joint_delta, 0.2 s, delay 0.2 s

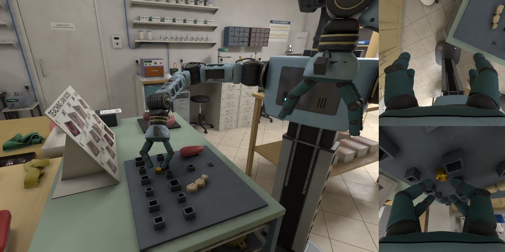R joints 87 68 -100 96 -79 47 64, 554 -284 51, 36 39 -85, -73 69 0, 31, tips 18 -24 131, 19 24 131, -19 23 131, -19 -23 131. L joints 98 33 -66 106 -74 115 -13, 398 106 280, 0 0 -100, 0 -100 0, 112, tips 19 66 131, 19 -66 131, -19 -66 131, -19 66 131. Torso joints 710. Base. Camera 868 197 418, -64 -67 -37, -72 69 0

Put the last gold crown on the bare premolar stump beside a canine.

R487493487492498475494501i500500500m500500500r500500500 L500500500500500500500500 B500500500
